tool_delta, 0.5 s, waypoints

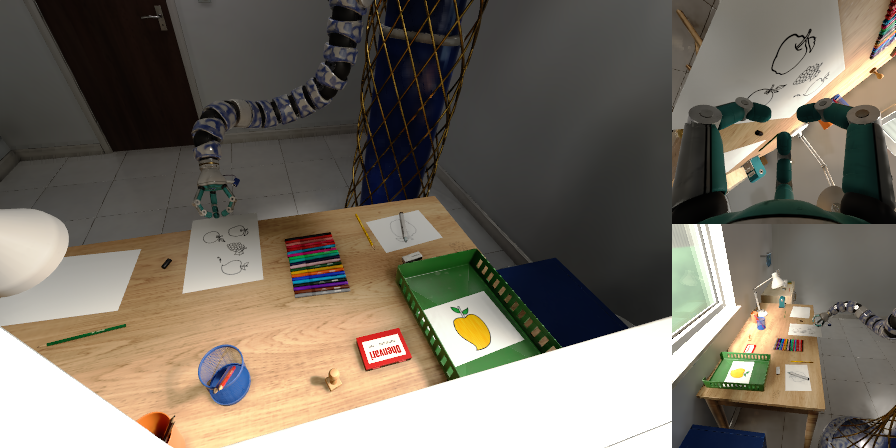R -344 628 699, 19 69 -70, 37 -71 -60, 32, tips 0 -24 133, 20 12 133, -21 12 133. Camera 686, 3 68 74, 100 -4 0

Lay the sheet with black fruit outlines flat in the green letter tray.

R510479469457493516501i500500500m500500500
